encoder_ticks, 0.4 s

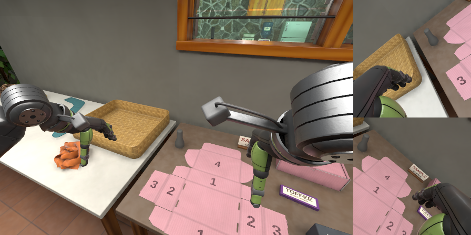R joints 117 27 -78 125 87 -102 97, 359 -37 362, 0 0 -100, 100 0 0, 96, tips 15 -12 123, 21 106 124, 4 106 125, -13 107 122, -28 104 102. L joints 1 76 31 129 78 -93 32, 367 382 287, 0 0 -100, -100 0 0, 96, tips 15 12 123, 21 -106 124, 4 -106 125, -13 -107 122, -28 -104 102. Torso joints 427. Base. Head 20 31. Camera 108 36 620, 80 29 -52, 35 -94 0
3375,2351,1166,3470,3036,892,3153,96,15,-12,123,21,106,124,4,106,125,-13,107,122,-28,104,102,2063,2915,2398,3521,2933,992,2407,96,15,12,123,21,-106,124,4,-106,125,-13,-107,122,-28,-104,102,427,0,0,2048,2278,2401

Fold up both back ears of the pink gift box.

3377,2357,1169,3477,3038,892,3154,96,15,-12,123,21,106,124,4,106,125,-13,107,122,-28,104,102,2066,2918,2399,3528,2935,990,2415,96,15,12,123,21,-106,124,4,-106,125,-13,-107,122,-28,-104,102,427,37,52,2029,2278,2401
